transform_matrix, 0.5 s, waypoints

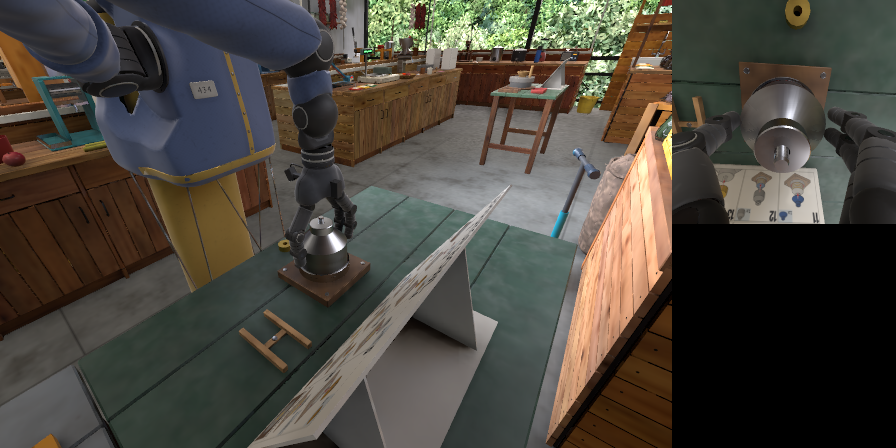R 627 -146 85, -1 0 -100, 5 100 0, 115, tips 0 -69 176, 15 68 179, -15 68 178. Base. Camera 977 -547 452, -53 67 -52, 80 60 -3
matrix: -0.999 0.054 -0.007 0.627 0.054 0.999 -0.001 -0.146 0.007 -0.001 -1.000 0.085; gripper: 0.115; thumb: 0.000 -0.069 0.176; index: 0.015 0.068 0.179; middle: -0.015 0.068 0.178
base: 0.000 0.000 0.000

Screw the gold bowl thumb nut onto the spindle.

matrix: -0.928 -0.373 -0.005 0.627 -0.373 0.928 0.001 -0.145 0.005 0.003 -1.000 0.166; gripper: 0.092; thumb: 0.000 -0.057 0.176; index: 0.015 0.056 0.177; middle: -0.015 0.056 0.178
